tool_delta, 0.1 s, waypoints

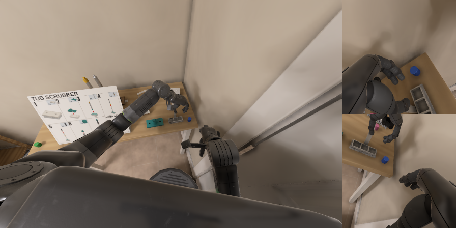R 146 524 198, 0 100 0, 16 0 99, 96, tips 15 -12 123, 21 106 124, 4 106 125, -13 107 122, -28 104 102. L 56 573 415, -1 100 0, -97 -1 -25, 35, tips 15 -22 124, 24 -72 125, 6 -72 125, -10 -40 67, -21 -39 60. Base. Head 9 55. Camera 1433, 0 82 57, 100 0 0

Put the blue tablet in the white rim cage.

R501500499 L507479510500500511501t500501500i500500501m500500501r499500499l500501500
